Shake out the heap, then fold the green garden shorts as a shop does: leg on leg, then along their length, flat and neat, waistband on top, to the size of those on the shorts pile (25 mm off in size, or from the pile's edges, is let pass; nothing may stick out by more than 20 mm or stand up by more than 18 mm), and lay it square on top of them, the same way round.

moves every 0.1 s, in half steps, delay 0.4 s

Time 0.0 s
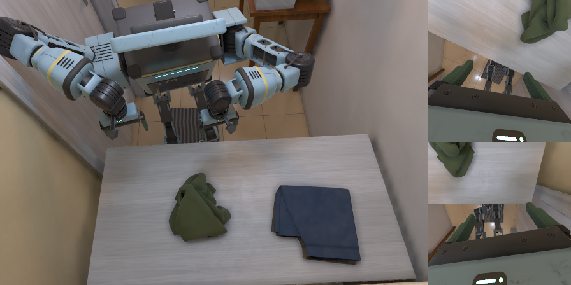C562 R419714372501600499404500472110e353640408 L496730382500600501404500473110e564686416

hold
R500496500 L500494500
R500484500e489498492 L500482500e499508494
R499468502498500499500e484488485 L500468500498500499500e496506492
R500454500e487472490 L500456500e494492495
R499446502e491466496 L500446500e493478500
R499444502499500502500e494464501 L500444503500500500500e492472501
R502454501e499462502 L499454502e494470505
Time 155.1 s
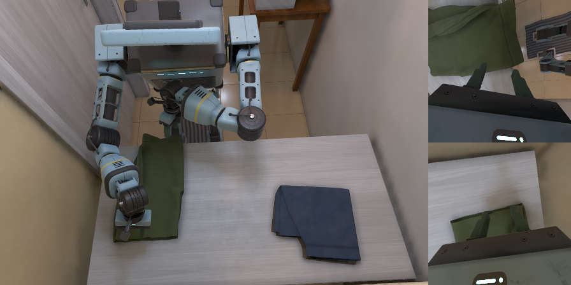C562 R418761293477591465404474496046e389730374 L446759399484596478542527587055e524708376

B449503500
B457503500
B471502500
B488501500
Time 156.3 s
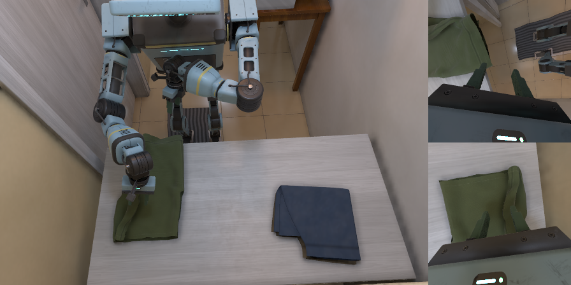C562 R418762323477591465404474496046e389730405 L447759429484596478542527587055e524708407

R500476500e514494505 L500480500e501498506
R501456498497500500500e526482512 L501462498497500500500e501490508
R501446498e528468513 L501452498e503478512
R500448500e528462513 L500452500e503474512
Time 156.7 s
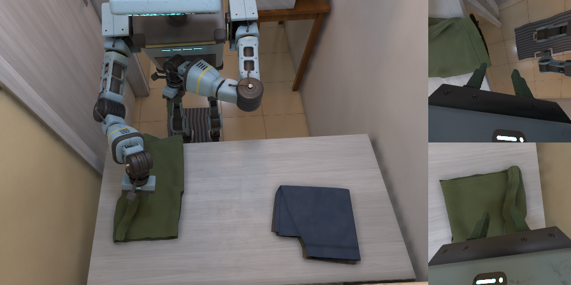C562 R419761324477591465404474496046e389730405 L447759430484596478542527587055e524708407

R499458502e528462513 L498456499e504474515
R499476502e527464518 L500470500e507478518
R499500502503500500500e525482517 L502490501503500500500e506498515
R500510500 L502502501e502510507
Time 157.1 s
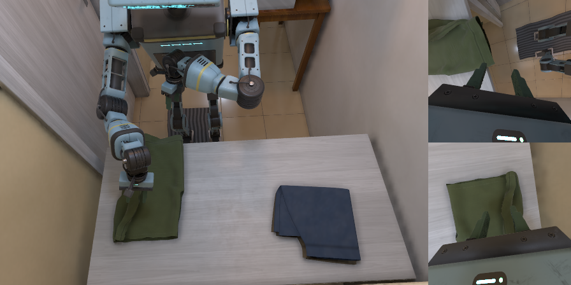C562 R419753323477590463404474496046e393726407 L447752430484596477542528586055e525705409

R499512502 L500506500
hold
hold
R502504504505488504504
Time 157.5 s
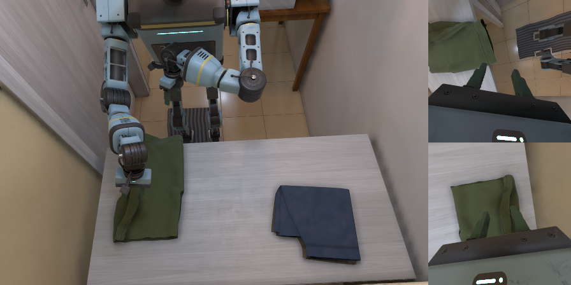C562 R419746324478591464403474496046e399718410 L447745430484596478542527587055e526701412

R503512510509476504509
R502516511512470504500
R500516513512470504504
R500514513511470506500
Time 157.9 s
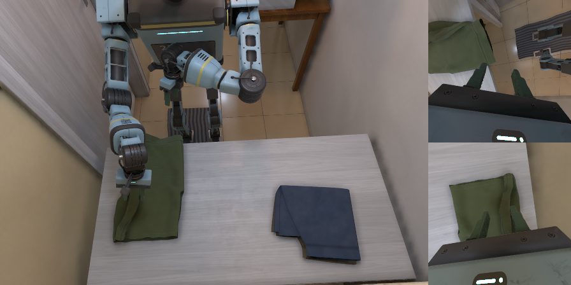C562 R418748324478591465403474496046e399719410 L447746430484596478542527587055e526703412

R502516511511472506504
R503516512512472504500
R500516513514470505504
R500516513514470505500
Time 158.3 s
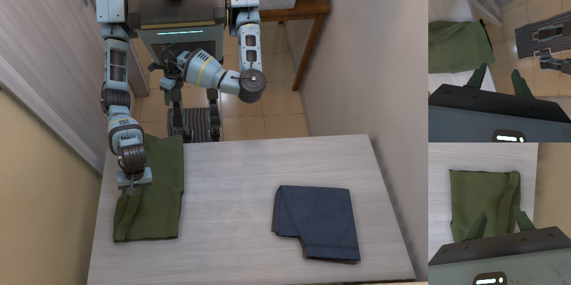C562 R419751326481593468407472474059e397721411 L447746430484596478542527587055e526703412

R500516513512472504504
R500516513511472506500
R502516511511470506504
R502514511512470504500
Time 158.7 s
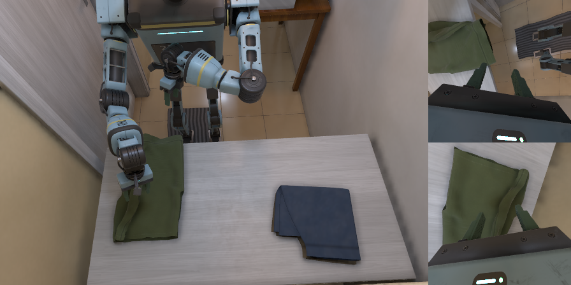C562 R419755329484595472417472452067e396722411 L447746430484596478542527587055e526702412

R500514513512472504504
R500514513512472504500
R500516513511470506504
R500516513511470506500
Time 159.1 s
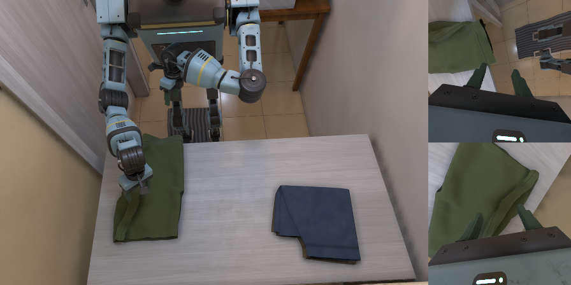C562 R419758332486597478431475432075e395722412 L447746430484596478542527587055e526702412

R500516513512472504504
R500516513512472504500
R500514513511472506504
R499516512512470507500
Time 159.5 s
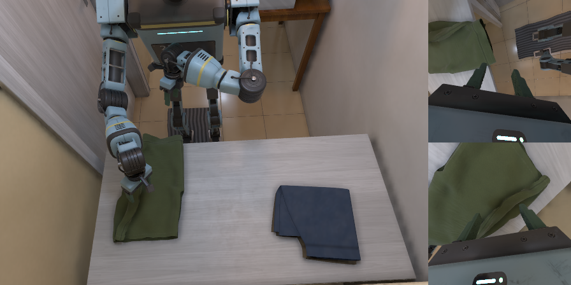C562 R420761334487598484449479416083e394722412 L447746430484596478542527587055e526702412

R499516512514470505504
R500516513512472504500
R500514513512472504504
R499516514512470504500
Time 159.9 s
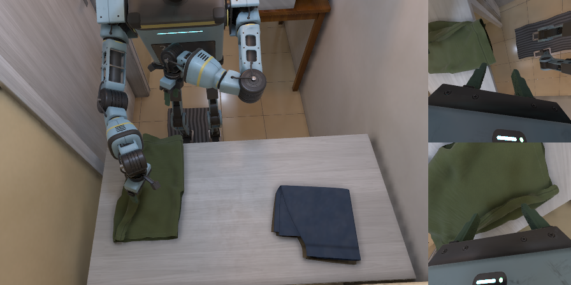C562 R420765337487599489469486406091e394722412 L447746430484596478542527587055e526702412

R499516512509472504500
R497526508508484503500
R498534503
R497540500500500500500
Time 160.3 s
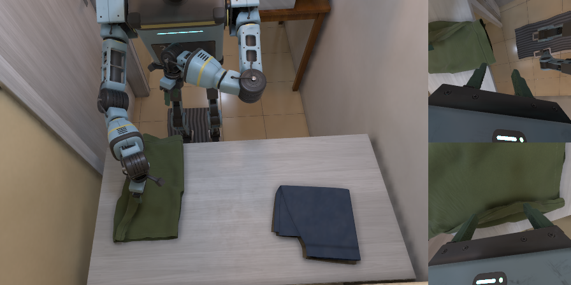C562 R419768340485599496491495401099e395722411 L447746430484596478542527587055e526702412

R497540500
R497538498
R494534498
R486522499
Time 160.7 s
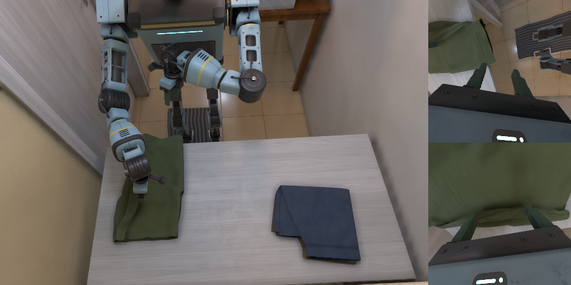C562 R419774342483599499505500400099e396723412 L447746430484596478542527587055e526702412

R476508499
R468498499
R468498499
R468496499500500503500
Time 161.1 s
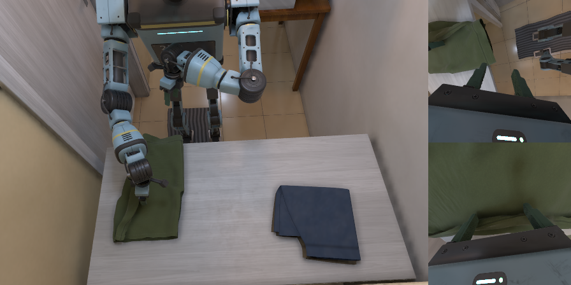C562 R418782341483599499505500400099e397725413 L447746430484596478542527587055e526702412

R471494498499500504500
R471492498498500506500
R471492498500500507500
R474492498500500507500
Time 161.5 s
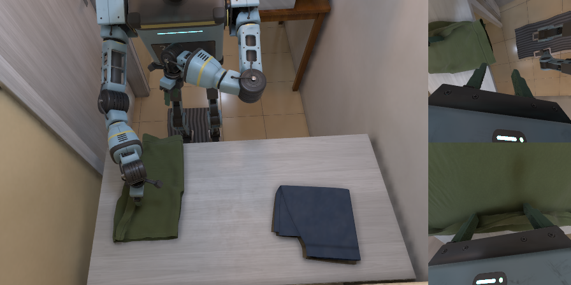C562 R412783341483599499505500400099e393726413 L447746430484596478542527587055e526702412

R471494498500500507500
R470498500501500508500
R468500499500500510500
R467500497499500512500
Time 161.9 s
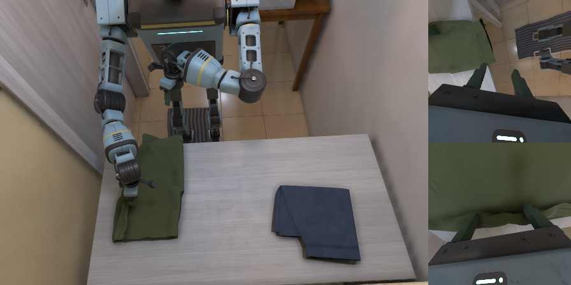C562 R406782341479598498505499400099e389726414 L447746430484596478542527587055e526702412

R467500497500500513500
R468500499500500513500
R468498499499500512500
R466496499
